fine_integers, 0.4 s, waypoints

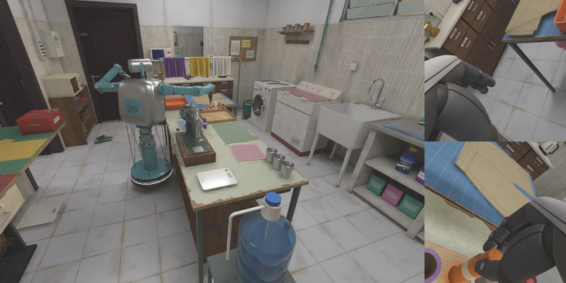R 545 -554 934, 8 -1 -100, 96 26 8, 13, tips 18 31 124, 21 58 125, 4 61 125. L 391 411 1095, 0 0 -100, -100 0 0, 96, tips 15 12 123, 21 -106 124, 4 -106 125. Base. Camera -1637 -1167 1576, 86 23 -46, 27 -96 1
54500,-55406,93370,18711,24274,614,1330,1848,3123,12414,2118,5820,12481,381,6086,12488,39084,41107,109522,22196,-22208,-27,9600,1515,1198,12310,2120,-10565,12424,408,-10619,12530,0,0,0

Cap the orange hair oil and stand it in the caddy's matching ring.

54494,-55409,92367,18706,24279,615,10,1823,4345,12031,2065,5218,12275,485,5350,12212,39062,41117,109527,22197,-22208,-26,9600,1515,1198,12310,2120,-10565,12424,408,-10619,12530,-7,1,0
